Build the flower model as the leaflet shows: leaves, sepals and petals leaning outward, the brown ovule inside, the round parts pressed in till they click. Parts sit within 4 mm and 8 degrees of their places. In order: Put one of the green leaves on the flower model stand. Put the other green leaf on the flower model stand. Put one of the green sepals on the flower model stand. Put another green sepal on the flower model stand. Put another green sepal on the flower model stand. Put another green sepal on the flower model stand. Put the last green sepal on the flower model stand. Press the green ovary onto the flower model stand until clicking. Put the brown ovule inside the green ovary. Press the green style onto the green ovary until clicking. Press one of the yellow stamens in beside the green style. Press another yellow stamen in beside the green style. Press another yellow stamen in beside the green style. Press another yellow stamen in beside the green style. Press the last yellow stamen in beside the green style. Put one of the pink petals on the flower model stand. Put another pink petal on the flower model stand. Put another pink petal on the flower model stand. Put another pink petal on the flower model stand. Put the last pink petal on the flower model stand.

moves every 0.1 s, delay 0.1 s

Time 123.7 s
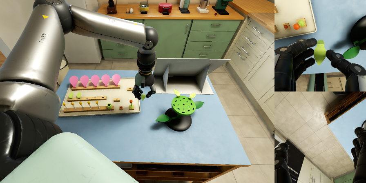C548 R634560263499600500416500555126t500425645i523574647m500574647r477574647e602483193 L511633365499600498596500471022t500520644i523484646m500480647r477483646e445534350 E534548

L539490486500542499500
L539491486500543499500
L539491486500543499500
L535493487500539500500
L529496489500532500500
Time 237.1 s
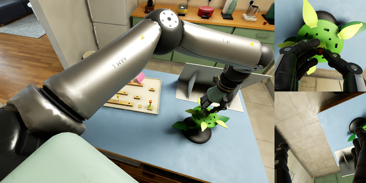C548 R633560263499600500416500555126t500425645i523574647m500574647r477574647e601483193 L583630338500600500598500479012t500514644i523490646m500485647r477489646e512536327 E534548

Lt500504500i500494500m500497500r500495500
Lt500504500i500494500
Li500495501r500496501
Lm500500499
hold
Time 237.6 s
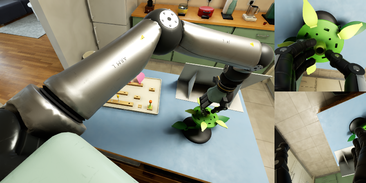C548 R633560263499600500416500555126t500425645i523574647m500574647r477574647e601483193 L583630338500600500598500479019t500519645i523483646m500482647r477483646e512536327 E534548

Lt500501500
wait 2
Lt500503501i500495501m500497501r500495502
Lt500516505i500482504m500484504r500482504
Lt500534506i500452502m500464505r500452502
Lt500548501i500434490m500453500r500434490
Lt500543496i500443484m500460496r500443484
Lt500528494
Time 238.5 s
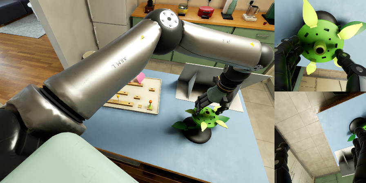C548 R633560263499600500416500555126t500425645i523574647m500574647r477574647e601483193 L583630338500600500598500479081t500548651i523438650m500449652r477437650e512536327 E534548

Lt500514495i500485491r500485490
Lt500506497i500488491r500493494
hold
L494495502t500498499m500503499r500492493
L486488507500499500500t500494500m500507500r500492493
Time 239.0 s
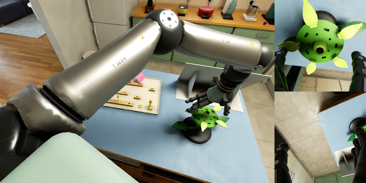C548 R633560263499600500416500555126t500425645i523574647m500574647r477574647e601483193 L583630338500600500598500479126t500575645i523399631m500426647r477405636e512536327 E534548

L478486512500497499500t500491500m500509500
L471491515500496499500t500490500m500510500
L468497517500496500500t500491499m500510499
L468500518500496501500t500492499m500510499
L468502518500495500500t500493500m500510500
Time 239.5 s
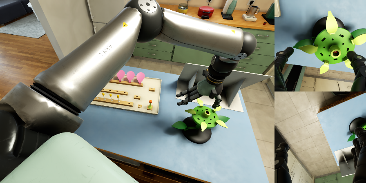C548 R633560263499600500416500555126t500425645i523574647m500574647r477574647e601483193 L571625345500600500599500484105t500563645i523398629m500440647r477401632e500532336 E534548

L468504518500495500500t500494500m500510500
L468505517500496500500t500493500m500511500
L468506517500496500500t500492500m500511500
L468507518500495500500t500491500m500511500e477501510
L467508518500495501500t500491500m500512500
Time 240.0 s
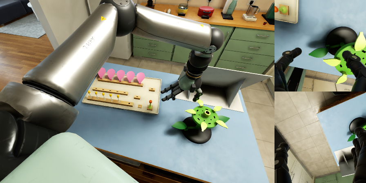C548 R633560263499600500416499555126t500425645i523574647m500574647r477574647e601483193 L555628355500600500600500492079t500554645i523398629m500456647r477401632e485533344 E534548

L468508517500496500500t500491500m500512500
L469509517500496500500t500491500m500512500
L470510517500496500500t500492500m500511500
L470512517500496500500t500491500m500505500
L470514517500496500500t500490500m500504500
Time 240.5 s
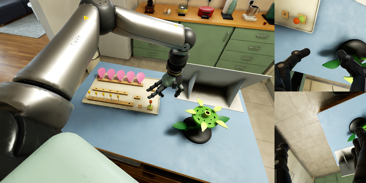C548 R633560263499600500416499555126t500425645i523574647m500574647r477574647e601483193 L539633365500600500600500501050t500542645i523398629m500474647r477401632e471534349 E534548

L472516516500496500500t500489500
L473519514500496500500t500488500m500502500
L476522512500496500500t500496499m500507498r500497497
L481524510t500487496i500502502m500522492r500499499
L487525506500499500500t500497499i500500499m500499500r500497497
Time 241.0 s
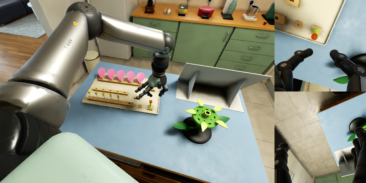C548 R633560263499600500416500555126t500425645i523574647m500574647r477574647e601483193 L524643373500600500600500508031t500528645i523398629m500479646r477401632e460540351 E534548

L493519503t500496500m500499501
L497508500t500501502i500498498m500489504
L499501499501499500500t500500501i500498498
Lm500495501
L499499499500500500500
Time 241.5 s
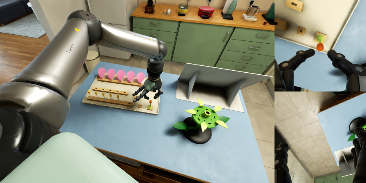C548 R633560263499600500416500555126t500425645i523574647m500574647r477574647e601483192 L521651376500600500600500510026t500524645i523401632m500480646r477402633e459545352 E534548

hold
Li500497498
hold
Li500496496
hold
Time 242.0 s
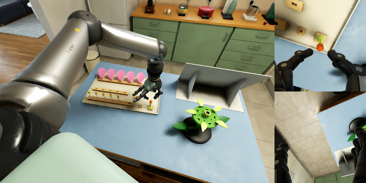C548 R633560263499600500416500555126t500425645i523574647m500574647r477574647e601483193 L521651376500600500600500510028t500524645i523400632m500478647r477402633e459545352 E534548

Li500498498
hold
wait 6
L500499499
hold
L500499498
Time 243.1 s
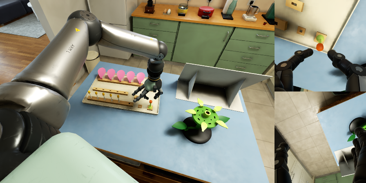C548 R633560263499600500416500555126t500425645i523574647m500574647r477574647e601483193 L521651376500600500600500510028t500524645i523397629m500478647r477402633e459545352 E534548

hold
hold
L499505500
L498511500
L498513499
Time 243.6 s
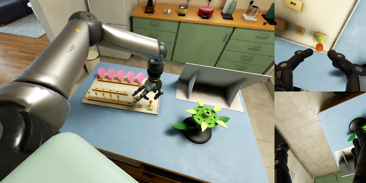C548 R633560263499600500416500555126t500425645i523574647m500574647r477574647e601483193 L521653376500600500600500510028t500524645i523397629m500478647r477402633e460545352 E534548

L500512499
L500509499
L499505499
hold
hold
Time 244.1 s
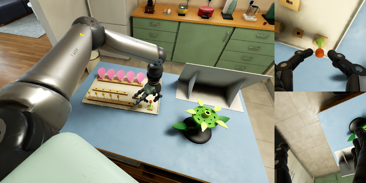C548 R633560263499600500416500555126t500425645i523574647m500574647r477574647e601483193 L521658375500600500600500510028t500524645i523397629m500478647r477402633e461549352 E534548

Lt500499500m500502500
Lt500495500m500505500
hold
Lt500495500m500505500
Lt500495500m500505500
Lt500495500m500505500
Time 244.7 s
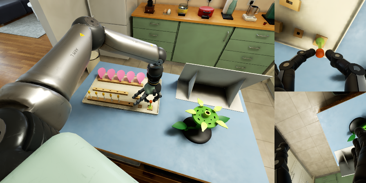C548 R633560263499600500416500555126t500425645i523574647m500574647r477574647e601483193 L521658375500600500600500510018t500519645i523397629m500483647r477402633e461549352 E534548

Lt500498500m500503499
Lt500496498i500504503m500508496r500498498
Lt500495498i500506505m500510496r500502502
L499497499t500493497i500506505m500510496r500505504
L499493499i500506505r500505504
